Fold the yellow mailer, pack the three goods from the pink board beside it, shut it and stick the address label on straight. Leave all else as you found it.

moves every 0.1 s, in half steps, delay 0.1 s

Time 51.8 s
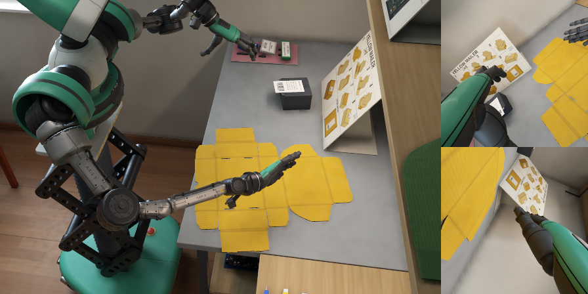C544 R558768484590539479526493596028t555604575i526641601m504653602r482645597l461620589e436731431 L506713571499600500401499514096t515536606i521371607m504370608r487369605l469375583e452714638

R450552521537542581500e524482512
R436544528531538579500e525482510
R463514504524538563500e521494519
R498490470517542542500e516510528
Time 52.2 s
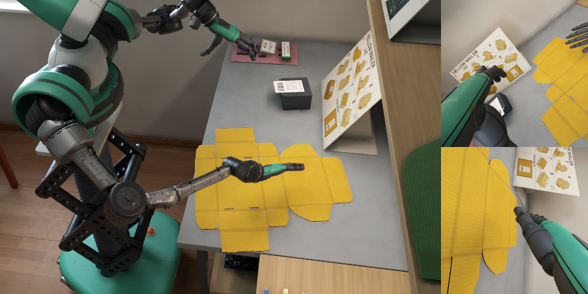C544 R546780488548583473557494582028t555604575i526641601m504653602r482645597l461620589e441727433 L506713571499600500401499514096t515536606i521371607m504370608r487369605l469375583e452714638

R518478445515544533500e509518533
R509490443516542531500e508522532
R497498449516536531500e505520529
R487506456516532531500e502518527
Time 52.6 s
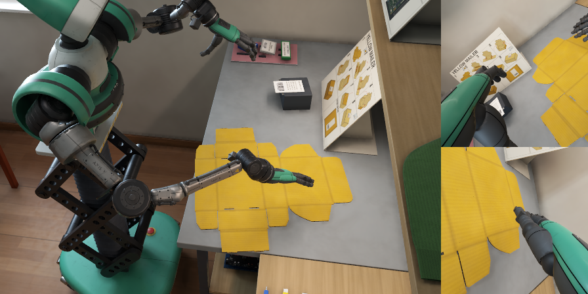C544 R547778478518595474579502562028t555604575i526641601m504653602r482645597l461620589e444730439 L506713571499600500401499514096t515536606i521371607m504370608r487369605l469375583e452714638

R479510462518530532500e502516527
R475514470519526531500e501516524
R472516477519522528500e499514520
R473516483516518525500e499512517
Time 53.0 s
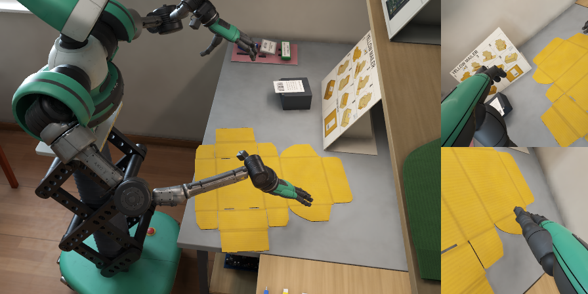C544 R542780471492599486588514546028t555604575i526641601m504653602r482645597l461620589e444733444 L506713571499600499401499514096t515536606i521371607m504370608r487369605l469375583e452714638

R472516487512514523500e499510517
R476514491511510519500e499510514
R481510495510508516500e500506510
R484508497508506512500e499504507
